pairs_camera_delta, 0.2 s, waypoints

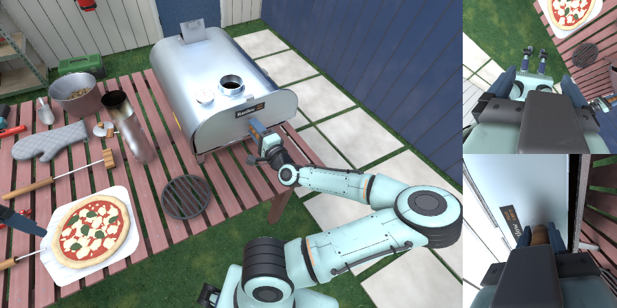R 75 -93 776, -45 -69 57, 3 63 78, 36. L -316 155 316, 0 58 82, 32 -77 55, 94. Camera 789, 0 -58 -82

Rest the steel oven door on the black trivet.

R: position x=+19 y=+0 z=-24 rotation rx=-6.9 ry=+3.1 rz=-1.6 grip=-35 | L: position x=+0 y=+1 z=-1
